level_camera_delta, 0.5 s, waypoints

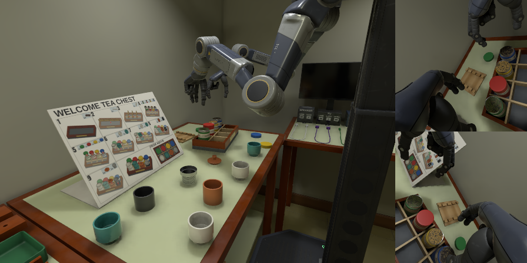R 95 146 1059, 0 100 0, -100 0 -8, 67, tips 15 6 124, 24 88 126, 6 88 125, -10 40 66, -21 39 60. L 1 145 895, 0 100 0, 44 0 -90, 67, tips 15 -6 125, 24 -87 125, 6 -88 126, -10 -41 66, -21 -39 59. Base. Camera 368, -1 30 95, 100 3 0

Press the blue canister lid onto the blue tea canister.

R608579546500447500501t500500500i500500500m500500500r500500500l501500500 L499500498500500500501t500500500i500500500m500500500r500500499l500500499 B500500500
